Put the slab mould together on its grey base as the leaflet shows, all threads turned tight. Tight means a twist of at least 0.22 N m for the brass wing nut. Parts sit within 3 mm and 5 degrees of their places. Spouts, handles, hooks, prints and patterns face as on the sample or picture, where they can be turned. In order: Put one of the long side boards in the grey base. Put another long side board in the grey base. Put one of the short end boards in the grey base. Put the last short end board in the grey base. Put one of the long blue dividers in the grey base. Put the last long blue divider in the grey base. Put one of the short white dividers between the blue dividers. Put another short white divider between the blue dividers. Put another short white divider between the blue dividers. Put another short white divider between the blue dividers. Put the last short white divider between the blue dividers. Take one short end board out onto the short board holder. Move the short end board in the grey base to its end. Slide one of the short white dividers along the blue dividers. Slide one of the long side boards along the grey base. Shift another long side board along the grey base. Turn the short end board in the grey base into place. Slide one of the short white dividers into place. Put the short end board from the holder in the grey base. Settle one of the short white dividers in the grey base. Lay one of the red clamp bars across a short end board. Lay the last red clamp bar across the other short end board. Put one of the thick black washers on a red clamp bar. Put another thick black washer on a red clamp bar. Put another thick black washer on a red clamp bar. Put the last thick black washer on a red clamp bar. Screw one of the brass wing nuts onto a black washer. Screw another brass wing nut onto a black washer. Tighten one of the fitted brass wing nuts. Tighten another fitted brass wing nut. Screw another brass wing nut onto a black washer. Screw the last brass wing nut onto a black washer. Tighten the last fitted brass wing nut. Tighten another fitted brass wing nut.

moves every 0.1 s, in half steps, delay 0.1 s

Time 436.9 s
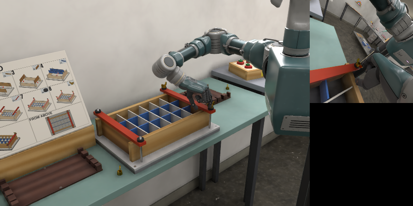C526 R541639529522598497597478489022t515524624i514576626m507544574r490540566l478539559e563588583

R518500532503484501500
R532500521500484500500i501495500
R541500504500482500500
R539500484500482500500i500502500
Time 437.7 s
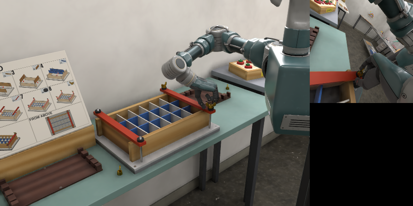C526 R550639530521598503597479513017t515524624i516567625m507544574r490540566l478539559e564587583

R473500469500484500500i499503500
R466500486500486500500i499500500
R466498500500486500500i500497499e465382463
R474498517500484500500i500495499e477376467
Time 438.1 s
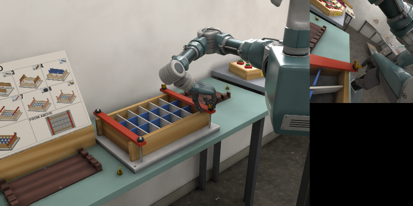C526 R545639524521598505595479525021t515524624i515576626m507544574r490540566l478539559e555587577

R480496529501484502500i501493499e500430487
R492498521i501493499
R502500512i501494500
Ri502494500
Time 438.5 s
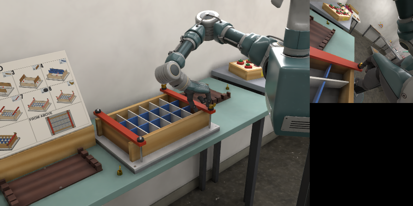C526 R541639527520598506592479534020t515523624i514573625m507544574r490540566l478539559e552571573

Ri502494500
hold
Ri502494499
Rt500502500i502493499
R496498499t500504500i501492499
R494494495502500499500t501517496i503480495m500500498r500501498l501500498
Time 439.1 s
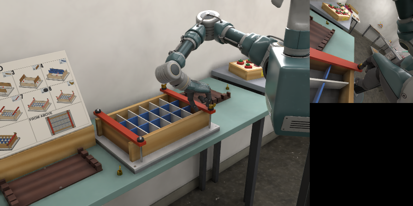C526 R541639527521598507592478533018t515524624i514570625m507544574r490540566l478539559e552571574

R495484491500500500500t503530489i505471488m500500497r500500497
R496474489t500497501i500505502m500500501r500500501l500500501
R503466491499498504500i497516505r500500502
R512462498499496509500i497515505e524466509
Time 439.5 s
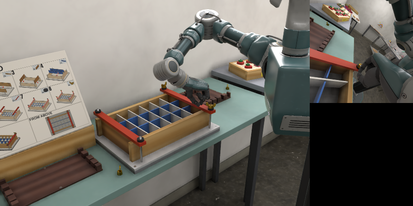C526 R539635527520598507592479533000t516536622i517557623m507544573r490540565l479539559e551569573

R527470506494494514500e541458516
R543482510493492517500i500501500e555474529
R548498512493494517500e560500538
R544510513493494517500e560510538
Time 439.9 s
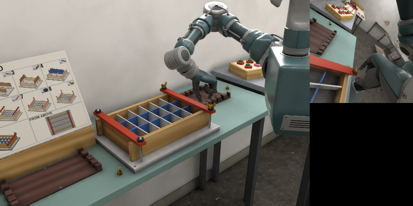C526 R546630528509600503592491538014t515526625i515567626m507544575r490540566l478539560e559563576

R533512511495494512500
R520510504498496507500
R510506499
hold
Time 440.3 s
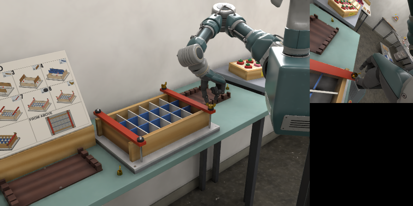C526 R551632530500600500591500542014t515526625i515567626m507544575r490540566l478539560e569564582

R501498497500500500500
hold
hold
hold
R501504497500502500500
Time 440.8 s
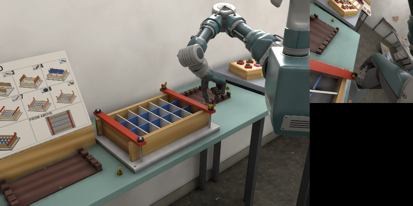C526 R551632530501600500591500542014t515526625i515567626m507544575r490540566l478539560e569565582

R501508497500504500500
R502512499501506502500
R501514497501506502500
R501516497500506500500
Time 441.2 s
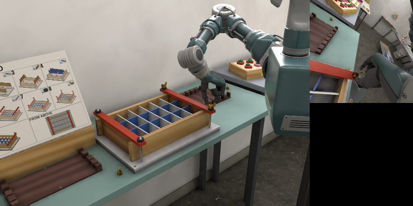C526 R551634531500600500592500539014t515526625i515567626m507544575r490540566l478539560e569566582

R501516497500506500500
R501514497500506500500
R501510497500506500500
hold
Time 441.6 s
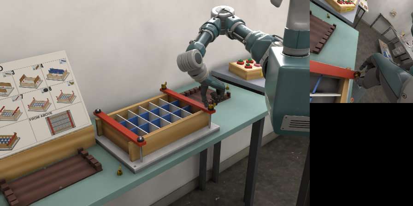C526 R551638530500600500594500535014t515526625i515567626m507544575r490540566l478539560e569568583

hold
hold
R501498497501512502500t500502500i500499500
R499498498499528503500
R499498498499544503500e529508512
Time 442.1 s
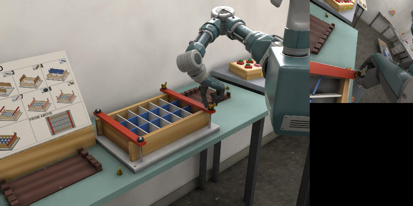C526 R551638530500600500595500530014t515526625i515566626m507544575r490540566l478539560e569568583

R501498497500554500500
R501498497500560500500
R501500497500562500500e548514518
R501500497500562500500i499499500
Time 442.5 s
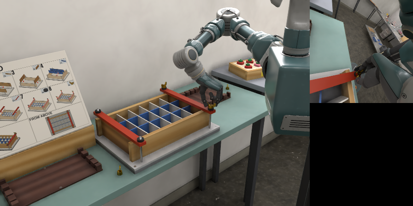C526 R551638530499600500600501493013t513527625i516566626m507544575r490540566l478539560e577570587

R501498497500560500500t503502500
R501500497500562500500t504502499
R501500496500562500500
R501500496500562500500t506503499i499499499
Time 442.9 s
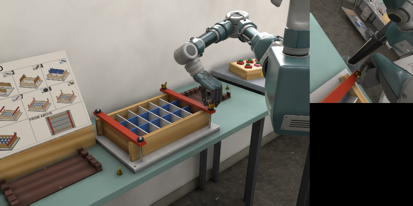C526 R551638531499600500586501449013t512527625i516566626m507544575r490540566l478539560e588574590

R499498498500558500500
R499498498500544500500t506504500i498499499
R501498497501530502500t505503500i499498499
R501498497501524502500t504510498i501490498m500500498r500500498l501500498
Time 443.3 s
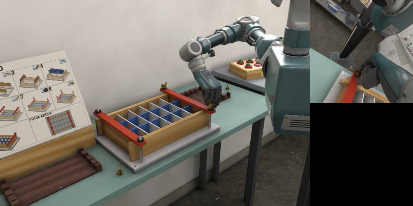C526 R551638531500600500558500419013t512527624i515566625m507544575r490540566l478539560e599580592

R499498498500522500500t505518495i502482495m500500497r500500497
R499498498498520501500t506521493i503479493m500500497l501501497
R499498498501522502500t507518495i502482494m500500497r500500497
R497498499501522502500t507509498i501489496m500500497r500500497l501500497
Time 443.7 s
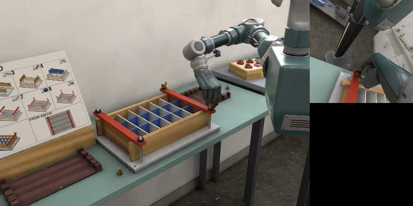C526 R551638530500600499545500411005t509533622i517562625m507544572r490540564l479539558e605582592

R497498499500522500500t507505500i499493498m500500497r500500497l500500498
R497498499500522500500t508502501i499496499m500500497r500500497l500500498
R497498499501522502500t508501501i499498500m500500497r500500497l500500498
R497500499501522502500t508500501i499499500m500500497r500501498l500501498
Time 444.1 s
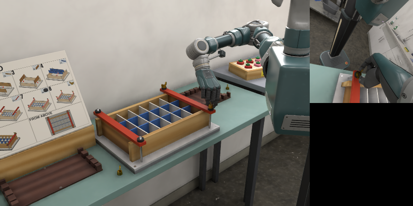C526 R551638530500600499530499405005t507533623i517562625m507544568r490540561l479540555e609585592

R497500499501522502500t508499501i498499500m500500499r500501500l500501500
R497500499500522500500i498500500m500500502r500501501l500500501
R499500498500496500500t508499501m500500503r500500502l500500502
Rm500500503r500500502l500499502
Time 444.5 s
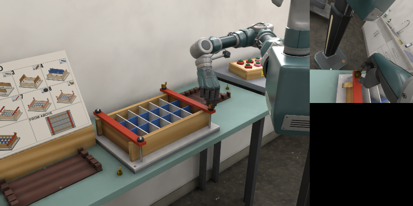C526 R551638530500600499516500401007t507532623i517562625m507544567r490541559l479540554e614587592

Rr500500502
Rm500500502l501500502
hold
R499500498500500500500r500500501
R499500498500496500500t508498501i499502500m500500501r500499502l500500501
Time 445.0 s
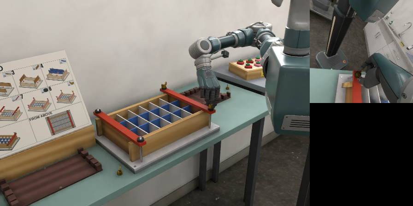C526 R551638530500600499522499402007t508531623i517562625m507544570r490541562l479540557e613586592

R499498498500490500500t507496501i498504500m499500502r499500502l500500502
R499494498501484502500t507495501i498505500r500499503l500499502
R500484500501480502500t507495501m500500502r500500502
R497470503500482500500t507496501i498505500m500500502l500499501
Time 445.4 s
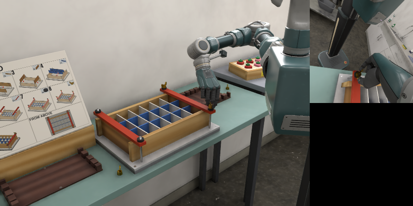C526 R551637530499600499529500404010t510529624i516564625m506544572r490541564l479540558e610585592

R492460509500488500500t507498501
R484458524500500500500
R475462539500510500500t499501500i500499500
R462472560500520500500
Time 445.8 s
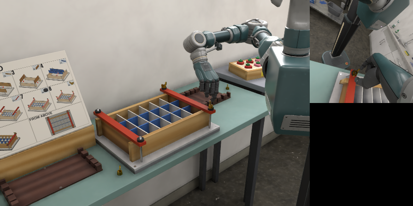C526 R549630533499600499537500407017t517525625i515569625m506544574r490540566l479539559e607583592

R452480574500526500500
R444490583502530499500
R441498586502532499500
R439504584502530499500
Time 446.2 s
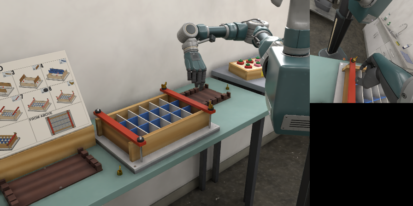C526 R539625549499600499520499402015t515526625i515568625m506544574r490540566l479539559e608583592

R438506582502528499500e470484499
R435510581503526501500e464480499
R432512578503522501500e449480497
R431516572503516501500e437480495
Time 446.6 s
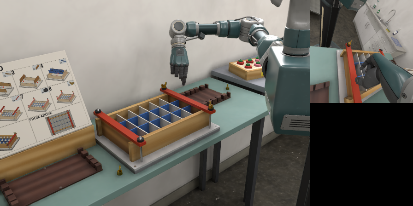C526 R525627568500600499498499400015t515526625i515568625m506544574r490540566l479539559e602580592

R433516565503510501500
R445516551503506501500
R457514537
R474512523503502501500
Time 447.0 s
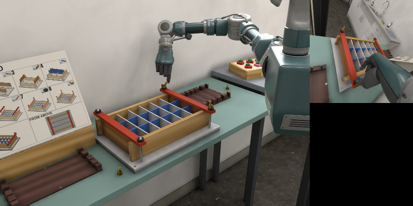C526 R510630583500600499489499401015t515526625i515568625m506544574r490540566l479539559e588577591

R488508510
R496504501
hold
hold
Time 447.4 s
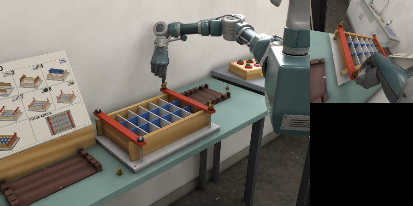C526 R506632586499600500488500401015t515526625i515568625m506544574r490540566l479539559e583577590

hold
R503502497500496500500
R503506497500492500500
R503510497500488500500
R501512496500484500500
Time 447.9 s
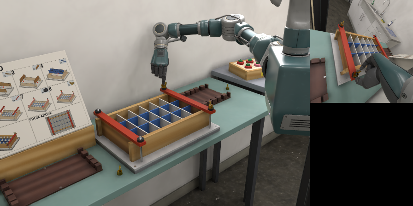C526 R506633586499600500491500400015t515526625i515568625m506544574r490540566l479539559e582577589

R501516496500482500500
R503516495500482500500
R503512497500486500500
R503506497500490500500
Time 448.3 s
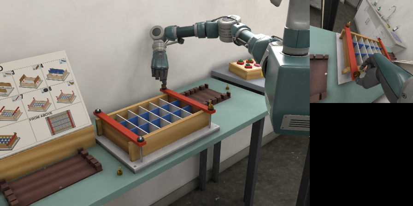C526 R506637586499600500504500400015t515526625i515568625m506544574r490540566l479539559e579578588

R501502497500494500500
R501500497
hold
hold
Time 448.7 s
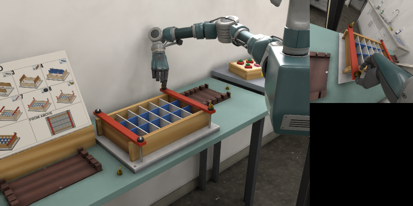C526 R506638586500600499509499400015t515526625i515568625m506544574r490540566l479539559e577578588

R503498497501514502500t500504499i501497499e509494503
R501498497503528501500t501512497i502490497m500500498r500500499l500501499
R504498499502544499500t500504499i500497499m500499500r499500500l500501500
R503498497500554500500t501511497i501490498m500500498r500500498l500500499
